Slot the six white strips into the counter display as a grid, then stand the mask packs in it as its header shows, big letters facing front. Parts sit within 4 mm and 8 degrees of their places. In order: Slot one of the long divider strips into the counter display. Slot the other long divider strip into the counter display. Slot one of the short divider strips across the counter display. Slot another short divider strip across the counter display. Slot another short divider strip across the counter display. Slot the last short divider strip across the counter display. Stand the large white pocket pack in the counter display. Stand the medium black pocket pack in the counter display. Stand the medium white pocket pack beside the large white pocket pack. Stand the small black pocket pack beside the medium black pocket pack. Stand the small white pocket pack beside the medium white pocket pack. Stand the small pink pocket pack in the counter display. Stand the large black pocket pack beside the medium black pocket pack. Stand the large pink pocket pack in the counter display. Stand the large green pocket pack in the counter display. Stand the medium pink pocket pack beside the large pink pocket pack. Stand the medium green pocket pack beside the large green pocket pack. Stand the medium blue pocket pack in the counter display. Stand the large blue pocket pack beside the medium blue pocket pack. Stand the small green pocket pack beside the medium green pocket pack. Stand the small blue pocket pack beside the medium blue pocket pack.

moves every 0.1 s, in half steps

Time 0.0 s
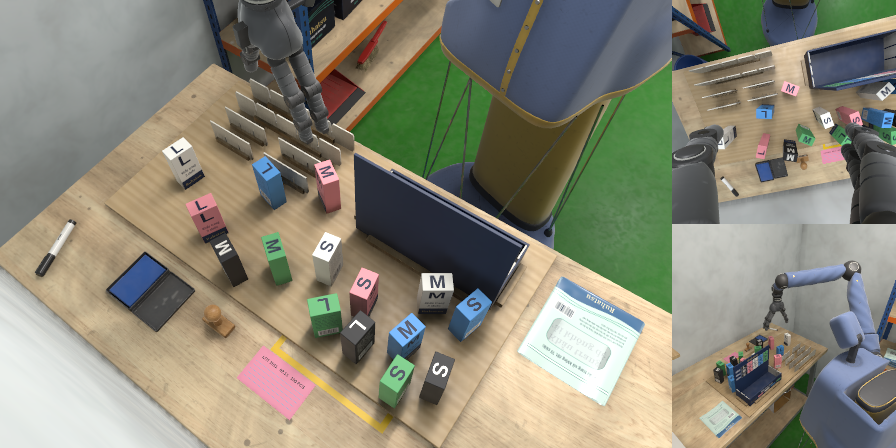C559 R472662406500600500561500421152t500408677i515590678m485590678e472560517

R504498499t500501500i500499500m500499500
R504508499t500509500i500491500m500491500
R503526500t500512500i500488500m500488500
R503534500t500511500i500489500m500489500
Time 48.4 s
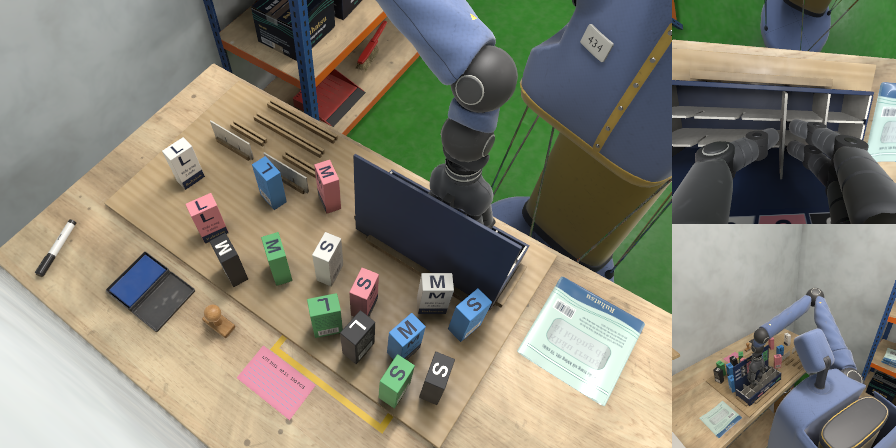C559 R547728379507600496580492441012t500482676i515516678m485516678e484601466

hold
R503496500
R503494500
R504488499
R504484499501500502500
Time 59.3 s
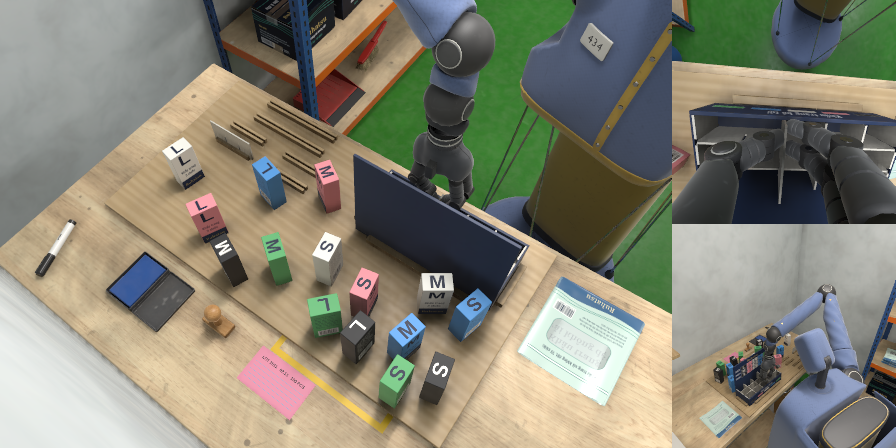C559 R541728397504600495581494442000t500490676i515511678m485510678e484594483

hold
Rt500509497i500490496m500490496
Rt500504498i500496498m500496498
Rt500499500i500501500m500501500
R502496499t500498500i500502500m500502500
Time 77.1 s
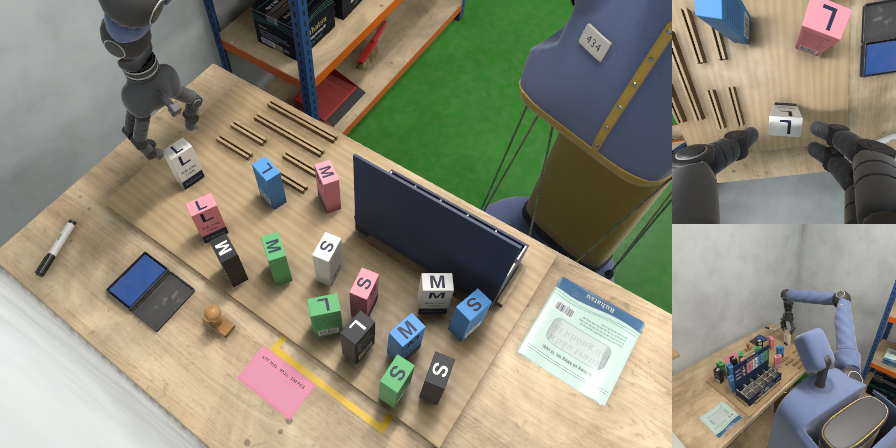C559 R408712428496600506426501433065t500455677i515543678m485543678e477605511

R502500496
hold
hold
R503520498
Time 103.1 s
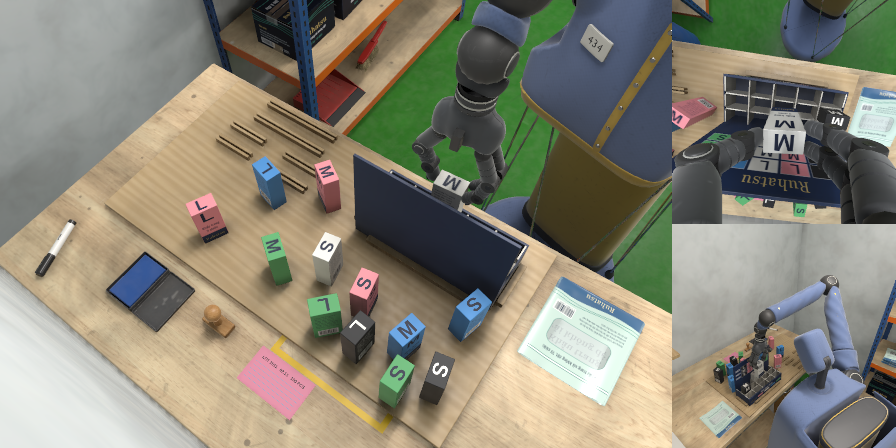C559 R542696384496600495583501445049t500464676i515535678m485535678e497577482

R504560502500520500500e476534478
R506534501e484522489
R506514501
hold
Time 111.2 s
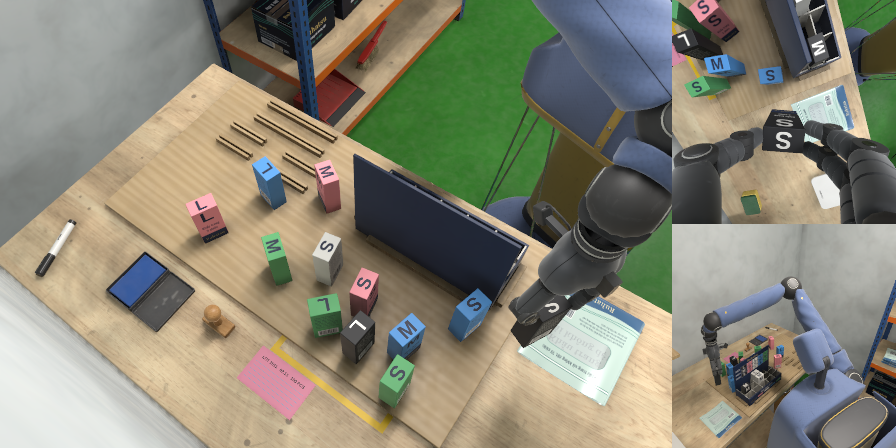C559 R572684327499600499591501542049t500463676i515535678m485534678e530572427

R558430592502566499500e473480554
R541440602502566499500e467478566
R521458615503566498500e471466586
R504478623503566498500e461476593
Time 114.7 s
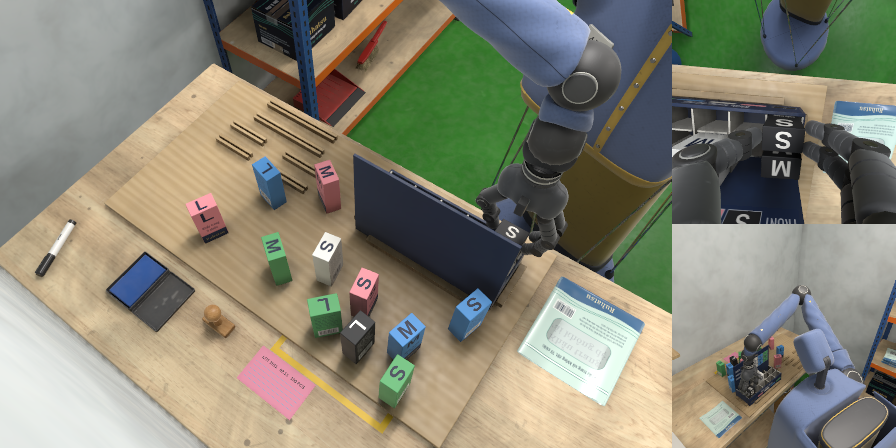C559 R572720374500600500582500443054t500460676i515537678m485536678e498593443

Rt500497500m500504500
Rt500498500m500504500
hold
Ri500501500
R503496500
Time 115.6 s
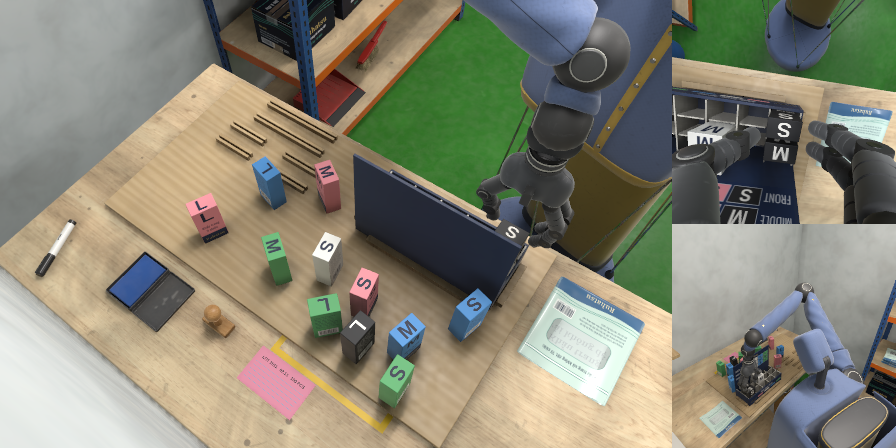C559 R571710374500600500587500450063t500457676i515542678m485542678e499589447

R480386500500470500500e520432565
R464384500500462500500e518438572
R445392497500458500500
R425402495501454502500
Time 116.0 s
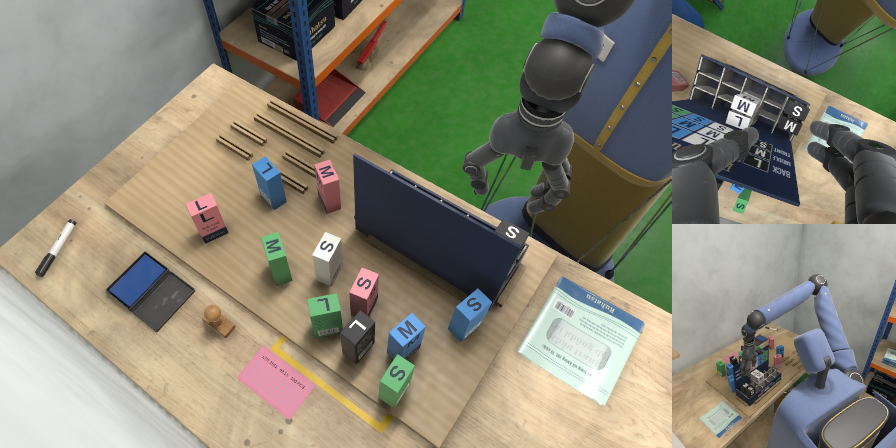C559 R561685374500600499598500478066t500455676i515543678m485543678e503575464

R408420495501452502500
R398436496501450502500e510472558
R390454494501448502500e508478547
R383470492501446502500e517474538
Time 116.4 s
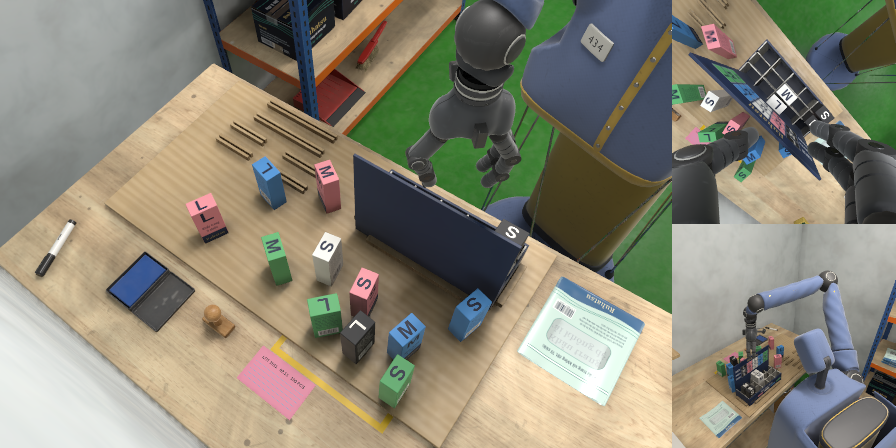C559 R537673373501600500598499517066t500455676i515543678m485543678e505568477

R380486492500446503500e526468528
R377500491500446503500e515480516
R380516492500448503500e491508502
R381532491498450504500e474528492
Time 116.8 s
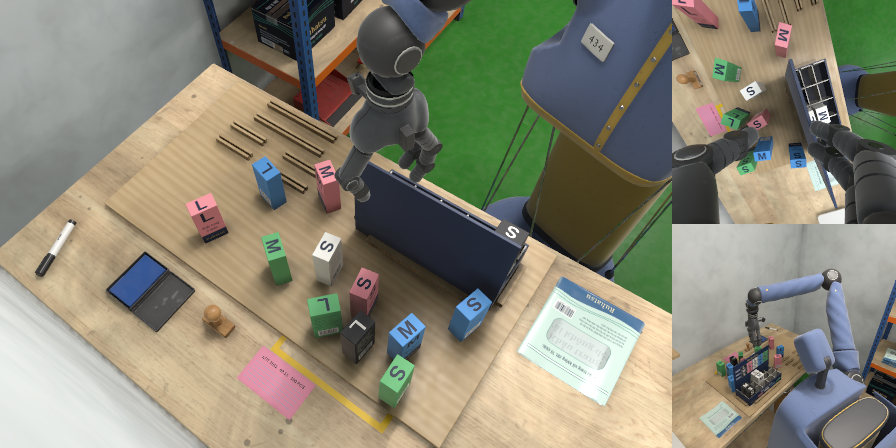C559 R510674371502600501583498555066t500455676i515543678m485543678e507565481

R387550491498450504500
R397568491500452503500
R421588493501458504500
R452606494499462506500e466546473
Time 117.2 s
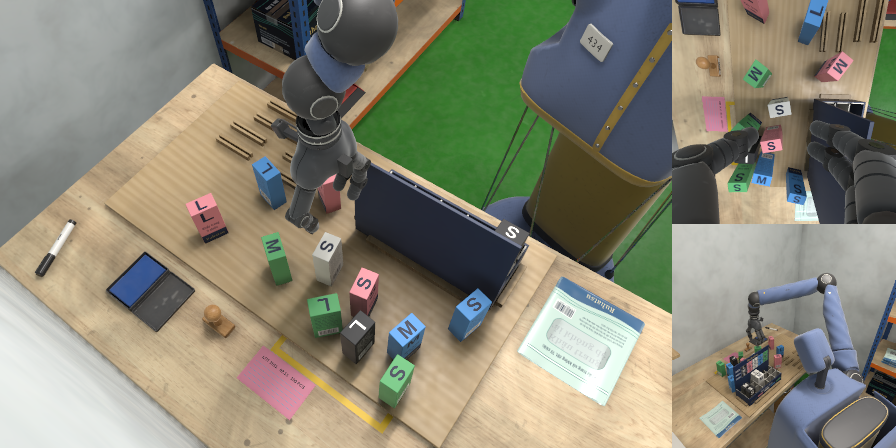C559 R489691369501600501559499581066t500455676i515543678m485543678e501573477

R480608497498468504500e460554481
R497596500498474501500e458558485
R501576502498482501500
R504550502500490503500e474538492
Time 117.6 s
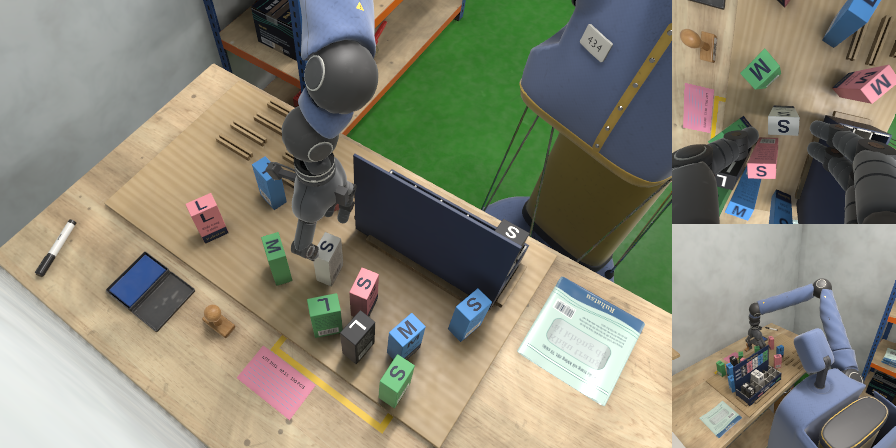C559 R487710369500600500544499590066t500455676i515543678m485543678e493583473

R506526501e478532494
hold
R503500498500500500500
hold
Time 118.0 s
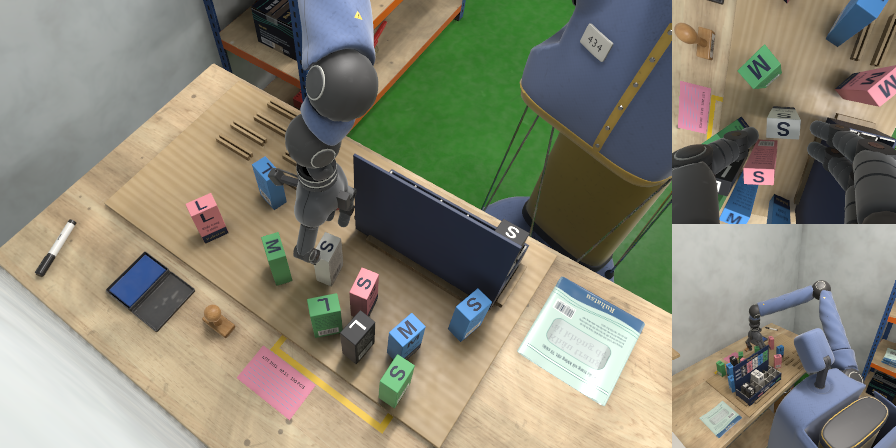C559 R487713369500600501543500590066t500455676i515543678m485543678e491586473

hold
R503520500
R504540499t500504500i500496500m500496500
R502542499t500505500i500495500m500495500
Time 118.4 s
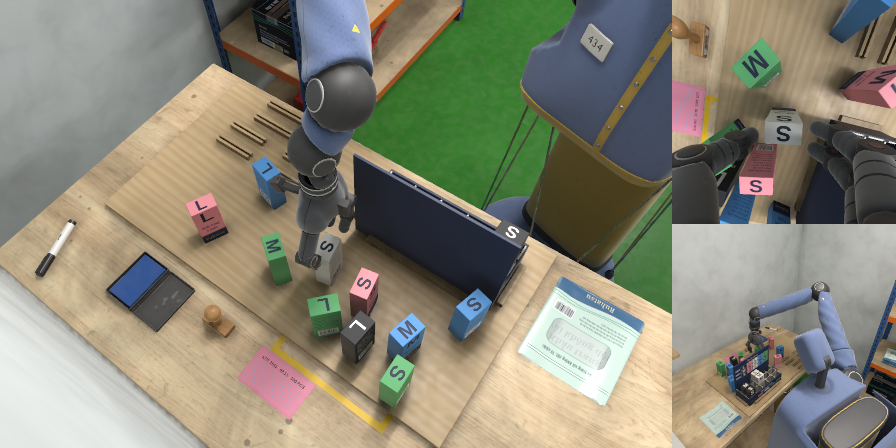C559 R487719369500600501543499590063t500457676i515542678m485542678e489589472

R502530499m500495500
R504514499t500505500i500495500m500495500
Rt500505500i500495500m500495500
R504496499t500505500i500495500m500495500
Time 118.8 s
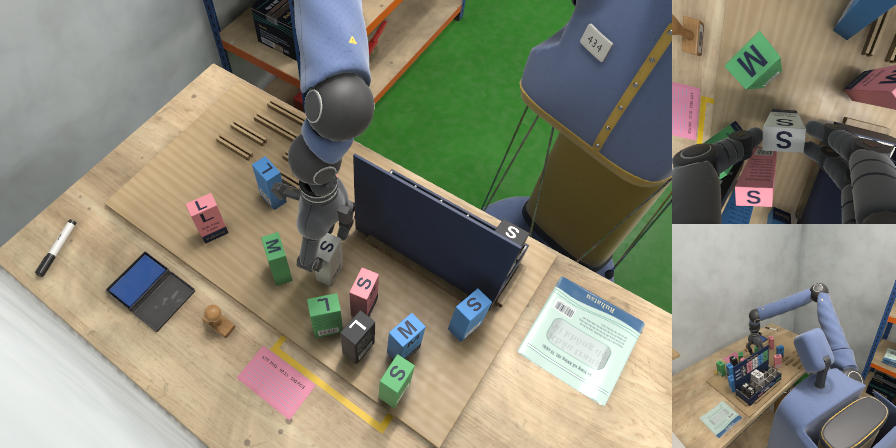C559 R487722369500600501543500590052t500462676i515537678m485536678e488592471

Rt500500501i500495500m500495500
Rt500502500i500499500m500498500
Rt500506499i500497499m500497499
R503494500t500510498i500496499m500496499
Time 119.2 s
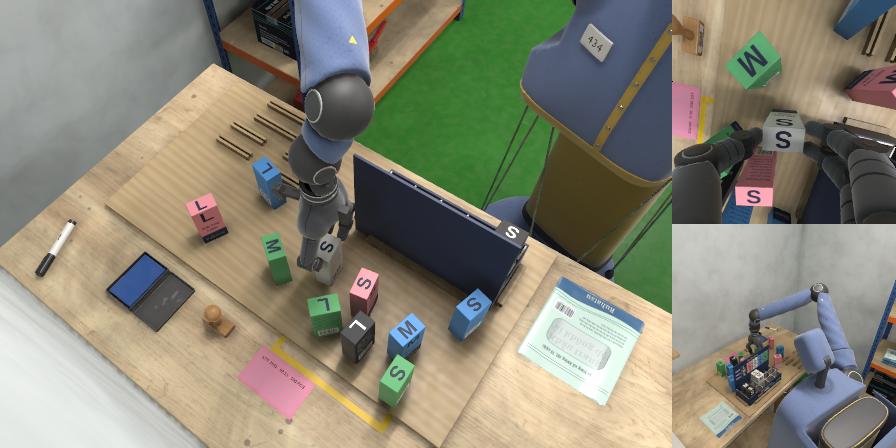C559 R487722369500600501543500590051t500462677i515535678m485535678e488592471

R503474500500504500500t500509498
R504446499500510500500t500509498i500493499m500493499
R507412499500518500500e521464517
R510388503500528500500e529452521
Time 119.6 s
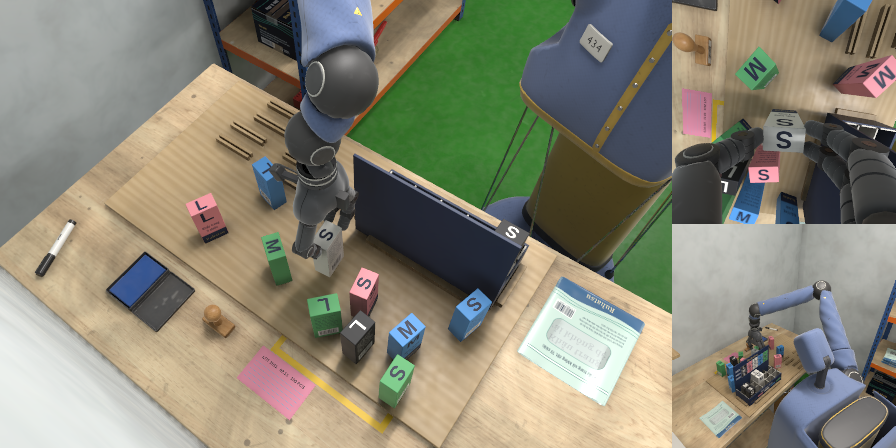C559 R487708369500600500552500585049t500464677i515535678m485535678e491587474

R512374503500534500500e530450522
R516372505500538500500e532452521
R521374507500542500500e533454520
R526376510502544499500e533456517
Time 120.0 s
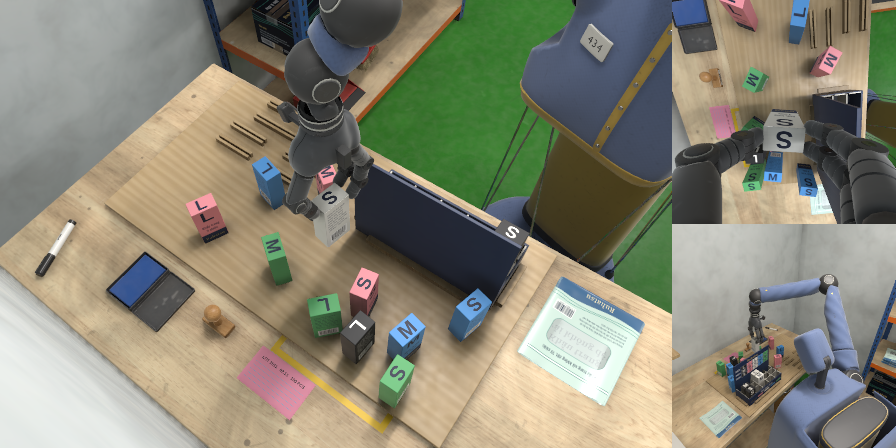C559 R491680370500600499576501565049t500464677i515535678m485535678e498575480

R535378516503548500500e536456517
R549382520503550500500e537456519
R565392525502550499500e536460523
R579406530502552499500e538460529
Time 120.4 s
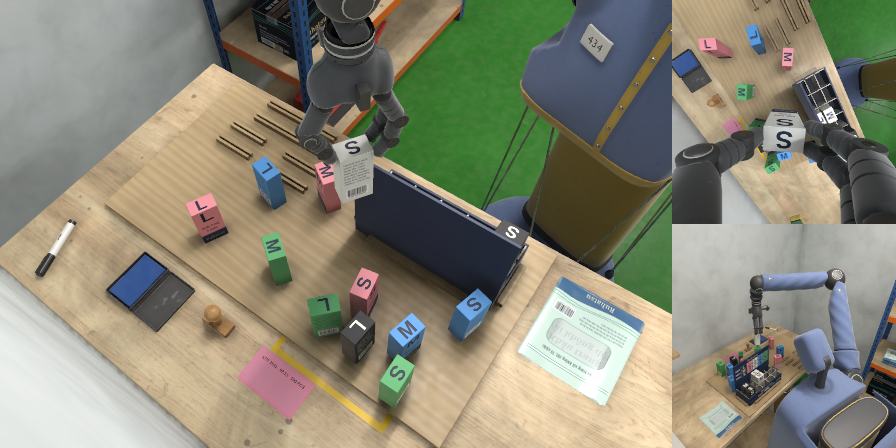C559 R502655376500600499595500532049t500464677i515535678m485535678e507565486

R595434538502552499500e555444538
R610464541502552499500e574432546
R615502540502550499500e547456542
R611536538502548499500e499498528
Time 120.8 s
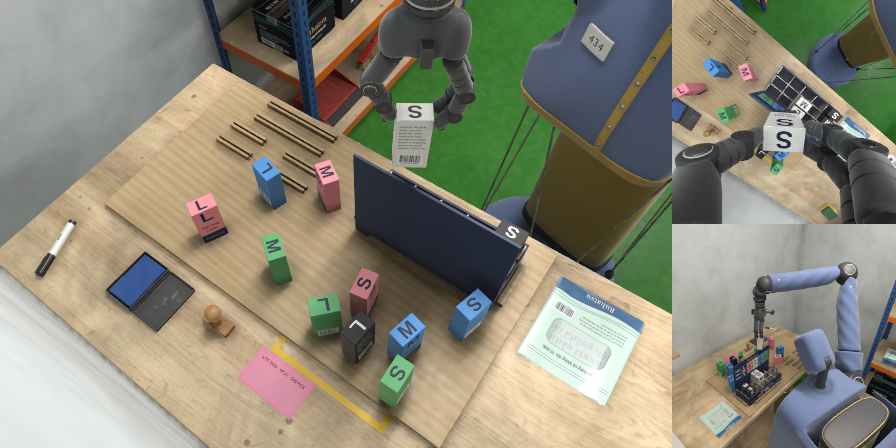C559 R526650385499600500600501493049t500464677i515535678m485535678e519552496

R596566532502548499500e464528513
R585588525500546497500e452542497
R574600521500542497500e447546483
R563610517500538497500e444550470
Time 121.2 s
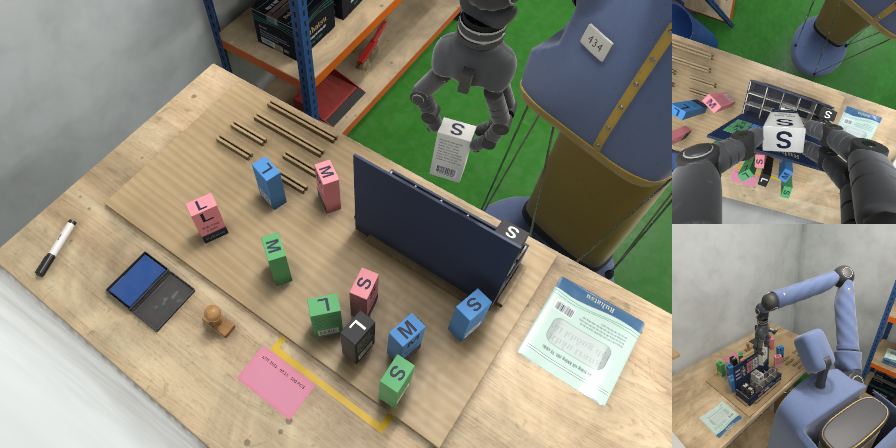C559 R542670391498600500591502460049t500464677i515535678m485535678e512559495

R547618512500536497500e442556461
R531620507500530497500e444560457
R515608503500520497500e452558461
R506590501499512498500e460552468
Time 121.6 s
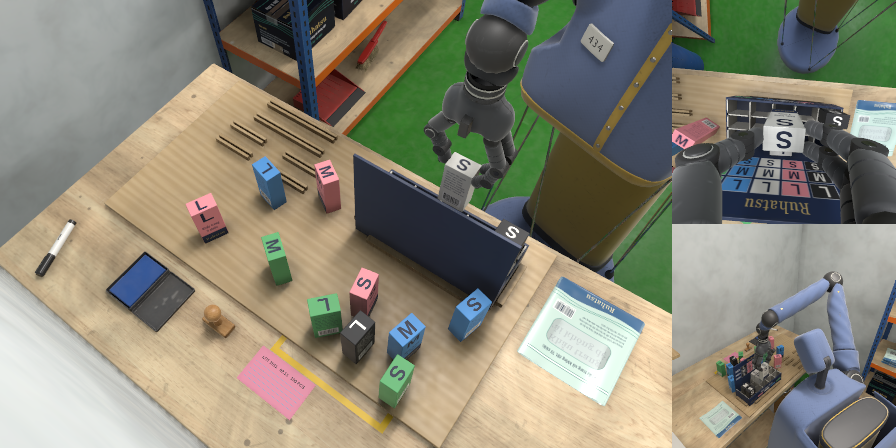C559 R547695392500600501582501442049t500464677i515535678m485535678e502570485

R504564499e459552476
R506538501e468542484
R504518502
hold
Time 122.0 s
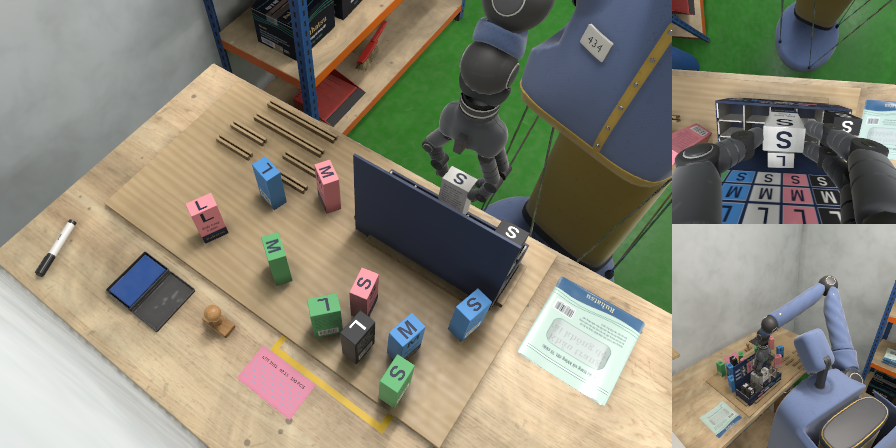C559 R547703392500600500581500441049t500464677i515535678m485535678e496578481

hold
R503496498
hold
hold
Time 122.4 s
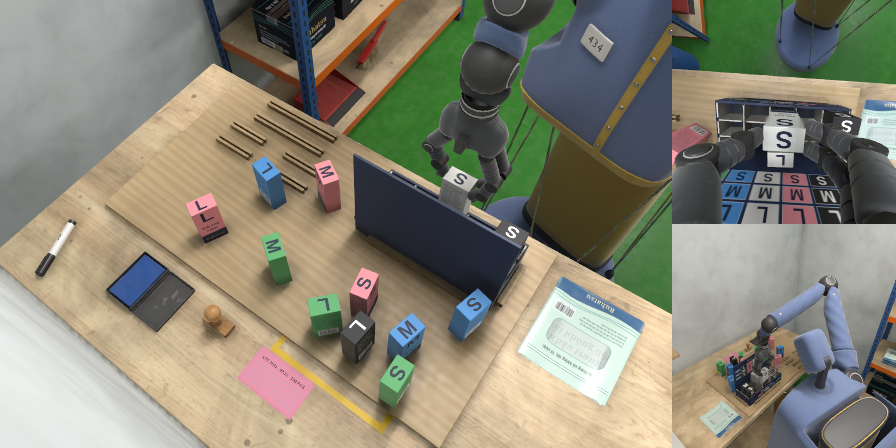C559 R547703392500600500581500441049t500464677i515535678m485535678e496578481

R501506502
R500512503
R501516502
R503520500
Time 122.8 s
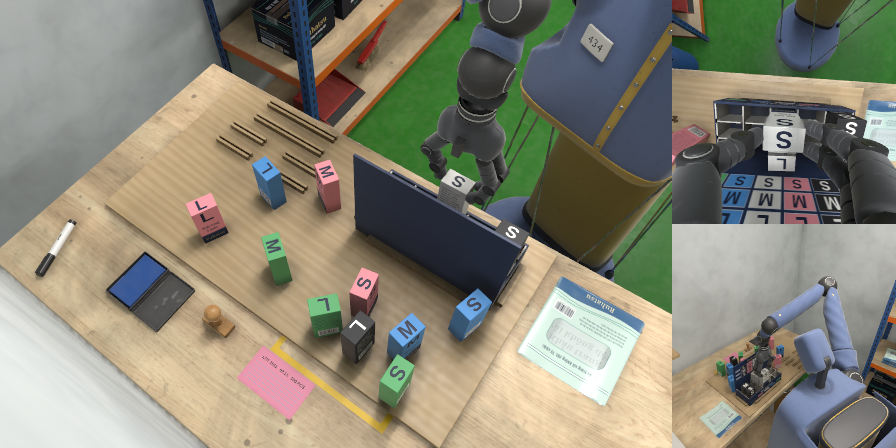C559 R547706392500600500581500441049t500464677i515535678m485535678e495579480

R503530500
R503538500
R504544499e484526482
R504548499e485526481
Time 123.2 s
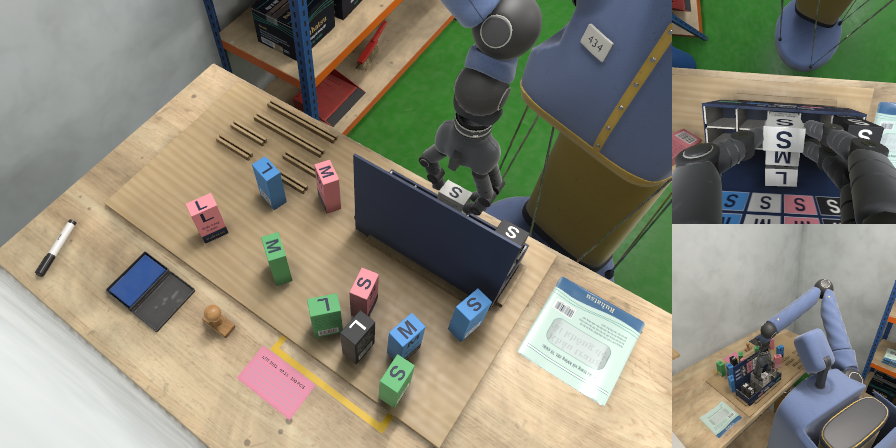C559 R547715392500600500581500441049t500464677i515535678m485535678e492584476

R504538499e486524485
R503526500e488520491
R503512500
hold
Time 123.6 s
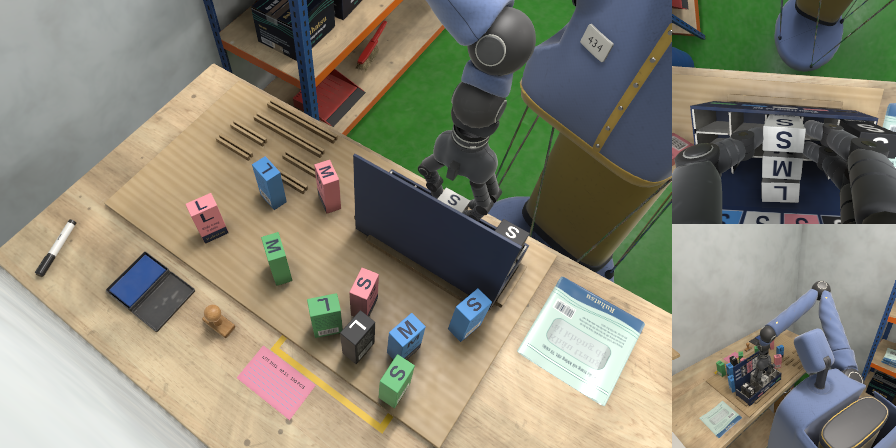C559 R547721392500600500581500441049t500464677i515535678m485535678e491587473

hold
Rt500506499i500495499m500495499
Rt500502500i500498500m500498500
Rt500499500i500501500m500501500
R503496500t500498500i500502500m500502500
Rt500497500i500504500m500504500
Rt500496500i500505500m500505500
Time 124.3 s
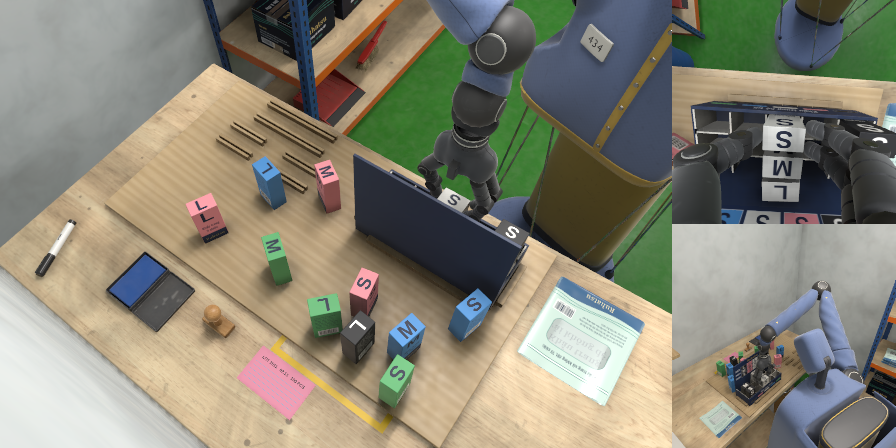C559 R547720392500600500581500441055t500460677i515538678m485538679e490587473

Rt500496500
hold
Rt500499500i500501500
hold
R504492499
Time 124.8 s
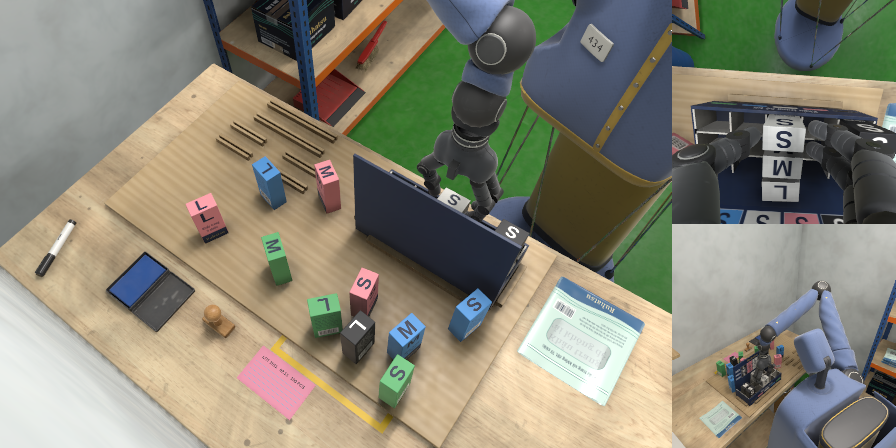C559 R547720392500600500581500441061t500457677i515541678m485541679e491587473

R503474498
R503452498t500505500i500496500m500495500
R499420496i500495500m500494500e519460538
R494392489t500506500i500495500e530446548
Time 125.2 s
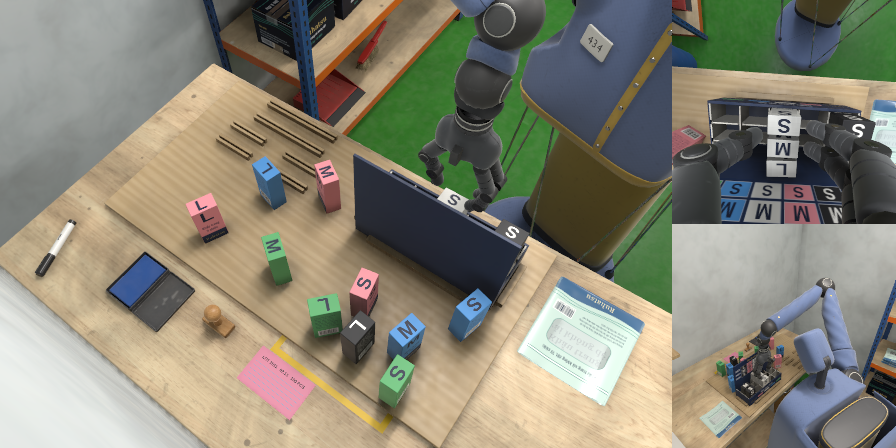C559 R546707391500600500581500441053t500461677i515538678m485537679e493582478

R490380480t500501500i500499500m500499500e533446546
R480382470500498500500t500504499i500497499m500497499e533452533
R466390456502496499500t500502500i500497500e533458517
R452404444502494499500t500504499m500497499e533464497
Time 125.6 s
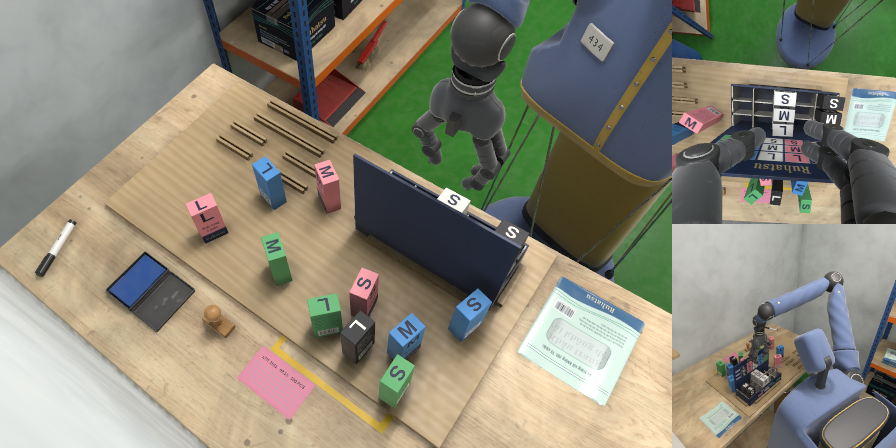C559 R540682384501600500582499443047t500465677i515535678m485534678e501570485

R435432429501490502500t500506499i500496499m500495499e528476474
R424462418500490503500t500500501i500499500m500500501e519490453
R418500417500490503500t500498500e506508439
R418532420500488503500m500502501e496524432
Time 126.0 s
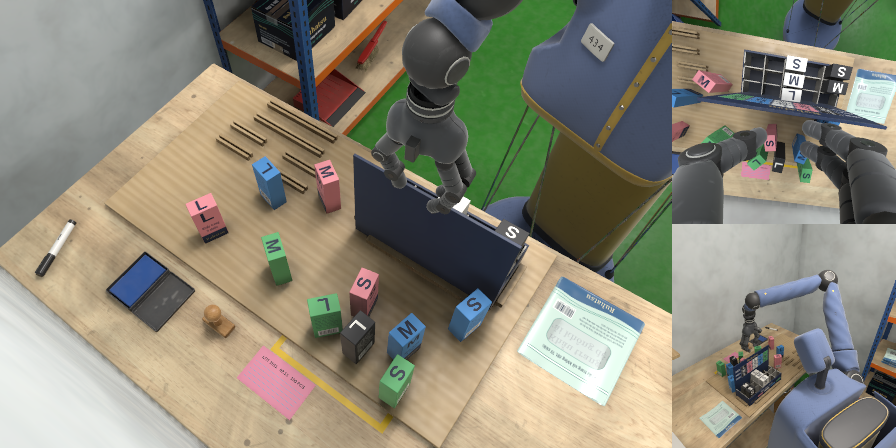C559 R523677366501600501587500450045t500466677i515533678m485533678e506567476

R421560427500488503500t500499500e485538431
R428580437500490503500e477548434
R442594448497492502500e473556442
R454602460497492502500e469560450
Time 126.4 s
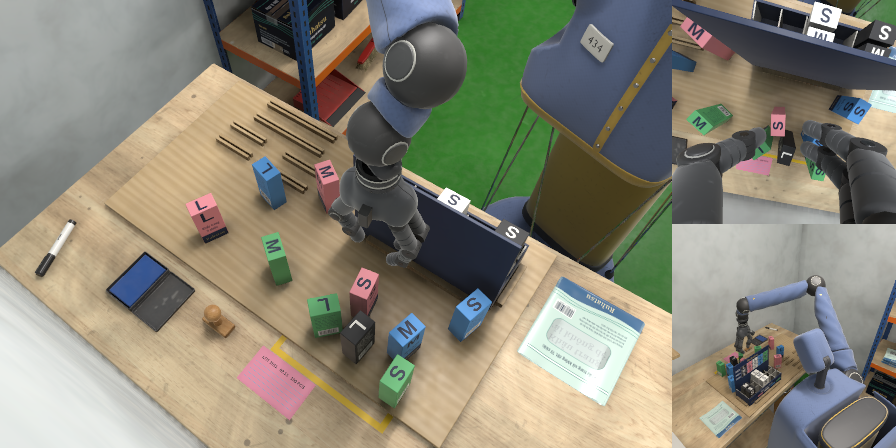C559 R508695353501600501590499456046t500465677i515533678m485533678e503576462

R470596475498494504500e469558460
R483584485e474550470
R494562492498498501500
R500538497
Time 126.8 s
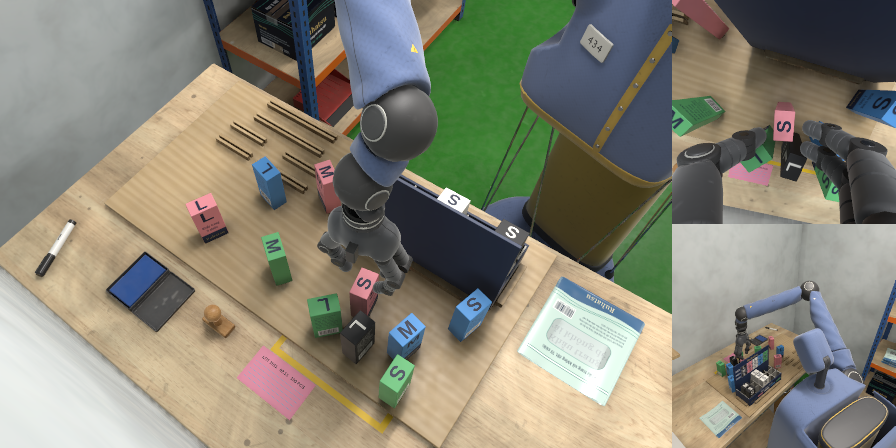C559 R504711350501600501591500459046t500465677i515533678m485533678e498586455

R503516500
hold
hold
R504522499
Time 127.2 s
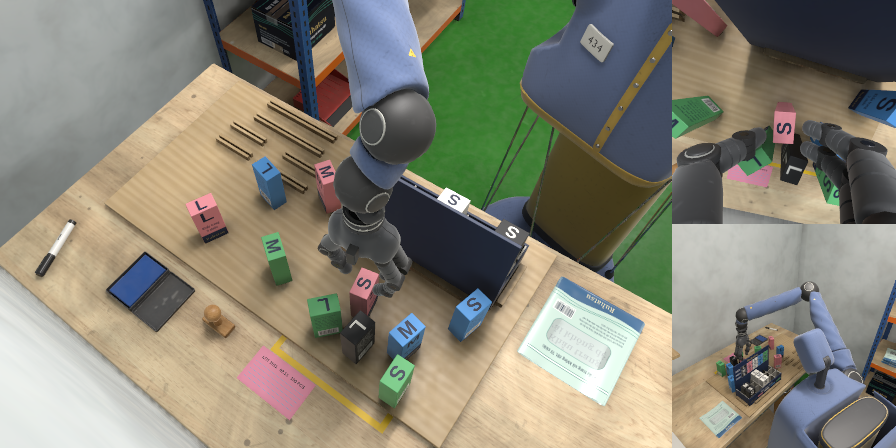C559 R504713350500600500591500459046t500465677i515533678m485533678e497588455

R504542499501502502500t500504500i500496500m500495500
R503544500t500505500i500495500m500494500
R503532500t500505500i500495500
R504516502t500505500i500495500m500494500e496510495
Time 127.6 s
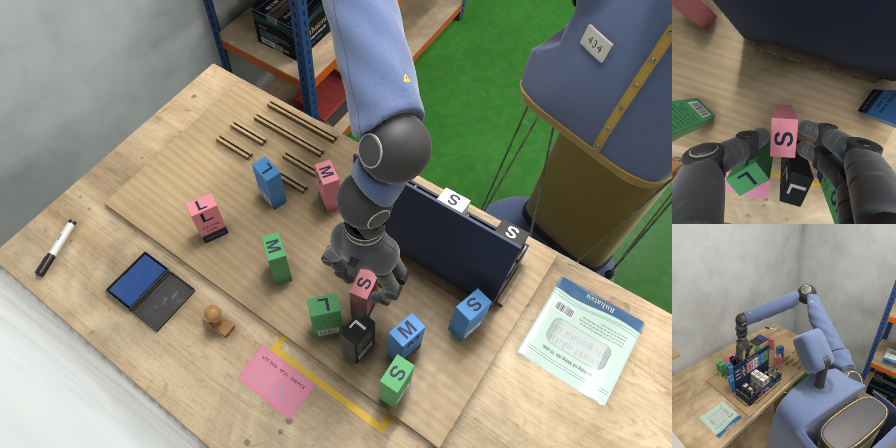C559 R504722350500600501591500458036t500470677i515529678m485528678e494593452

Rt500505500i500495500m500494500
Rt500505500i500495500m500494500
Rt500500499i500499500m500499499
Rt500503498i500498499m500497498
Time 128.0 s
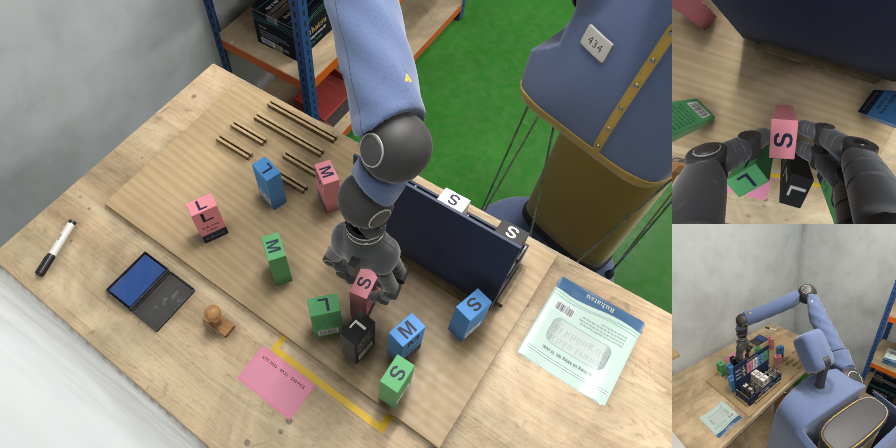C559 R504722350500600501591501458032t500472677i515526678m485525679e495592452

Rt500507498i500496499m500495498
R504492499t500509497i500495498m500493498
R504474499500496500500t500509498
R504448499500492500500i500495498
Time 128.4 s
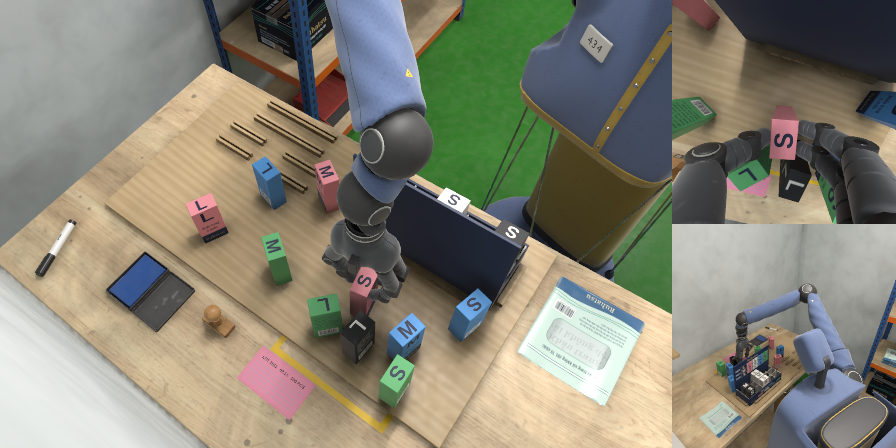C559 R504718350500600500592500460029t500473676i515526678m485525678e495591453

R508416501500486500500t500507498
R512392503500478500500e536438520
R519378505500472500500e544428521
R525376506500468500500e549432520
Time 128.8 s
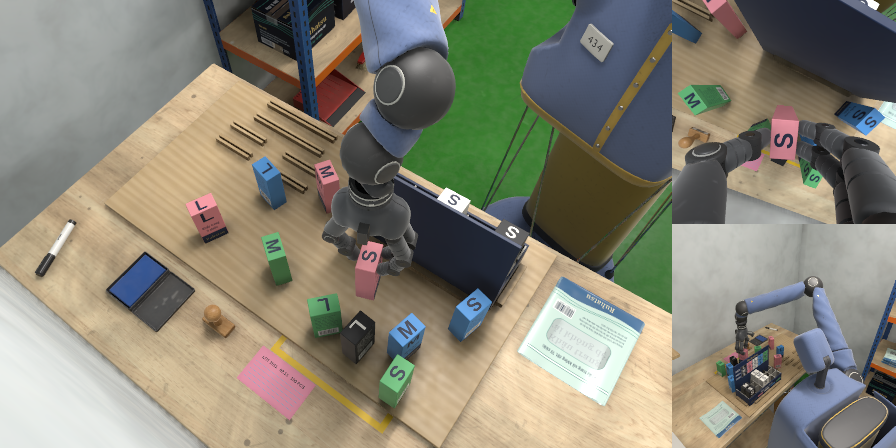C559 R507694351500600500597500477029t500473676i515526677m485525678e502578458

R530378510501466502500e553434522
R535382513503462500500e556434523
R546384517502460499500e556434527
R556388523502458499500e559438533
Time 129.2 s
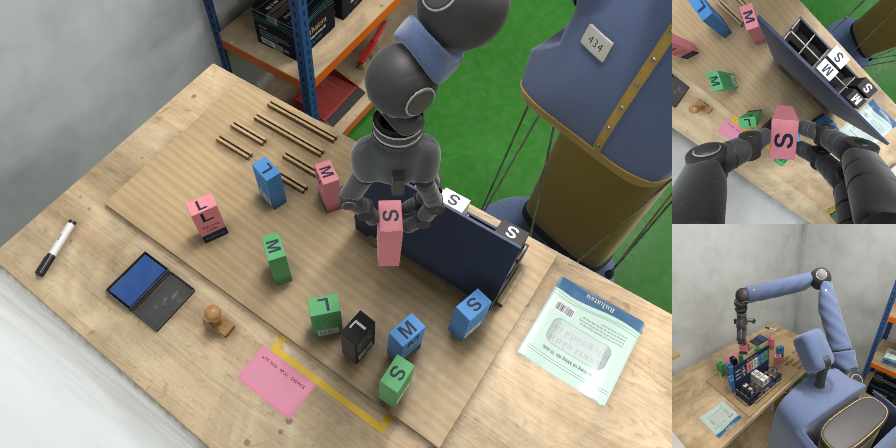C559 R515669355500600500600500507029t500473676i515526677m485525678e515562465

R566396530500458500500e558442536
R575408535501458502500e556446540
R588430545503456500500e547454544
R599456553502456499500e534466550
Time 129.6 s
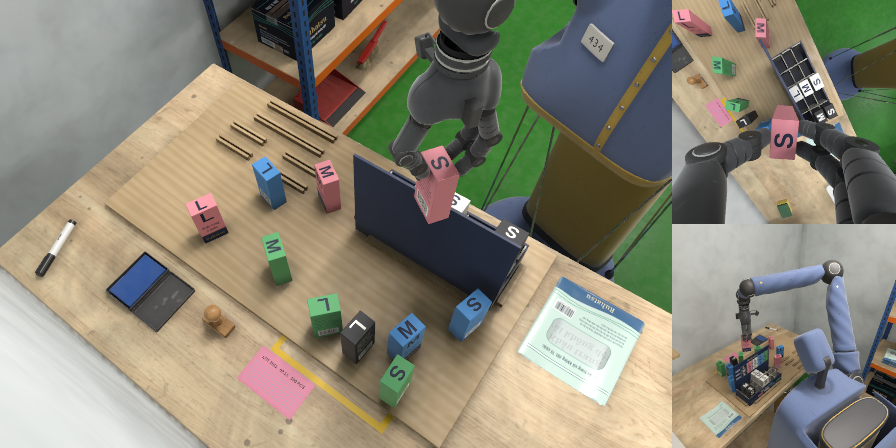C559 R532651364499600500592501539029t500473676i515526677m485525678e528550476

R598492558502460499500e512482549
R595528561502460499500e492498539
R584564554502462499500e473514524
R570590545503464498500e464524505
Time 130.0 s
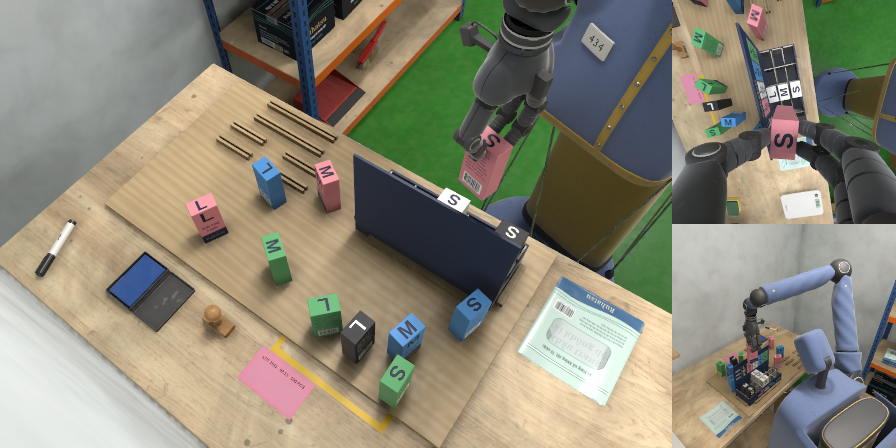C559 R551659377498600500576502565029t500473676i515526677m485525678e528547485

R553606535503466498500e456532489
R542614528500470497500e452538477
R530618520500476497500e453542466
R519616515499482498500e456544456
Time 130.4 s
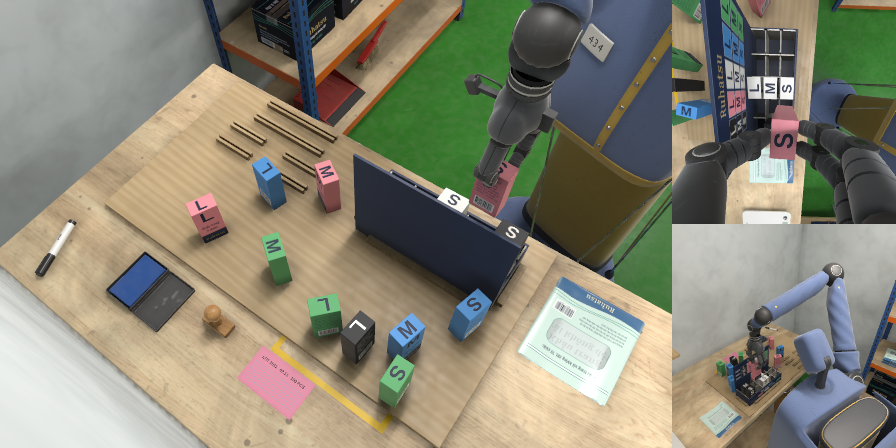C559 R559685382499600501560500580029t500473676i515526677m485525678e520554479

R512602509499490498500e460542455
R508582504e467538460
R504558502500500500500e477532470
R503534500
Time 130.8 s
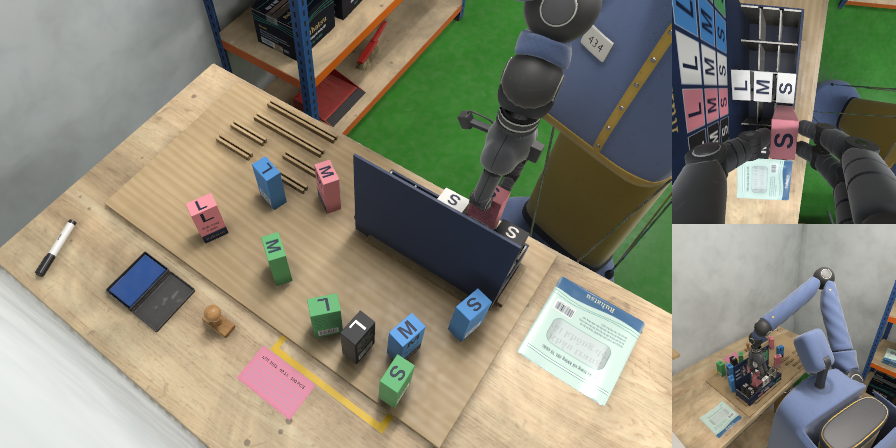C559 R560702383500600501558500582029t500473676i515526677m485525678e514562470

R503514500
hold
hold
hold
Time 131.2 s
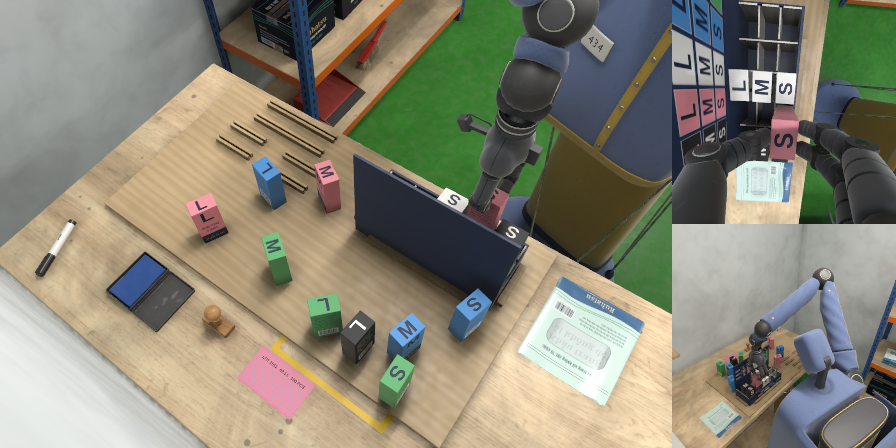C559 R560703384500600500558500582029t500473676i515526677m485525678e513563469

R502506499
R502514499
R502518499500498500500
R503520500
